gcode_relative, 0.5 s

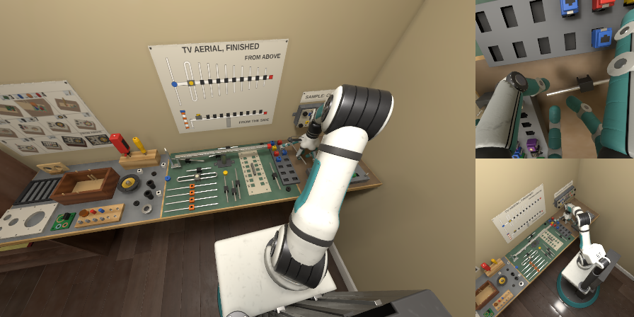R 509 -316 82, -1 0 -100, 39 -92 0, 35, tips 0 -25 146, 110 -36 131, 15 21 147, -15 21 146, -112 -37 129. Base. Camera 17 167 758, 63 -15 -77, -23 -97 0

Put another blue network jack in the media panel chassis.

G91 G1 X37.0 Y92.3 Z-11.0 A-0.1 B-0.3 C-22.4 S35.2
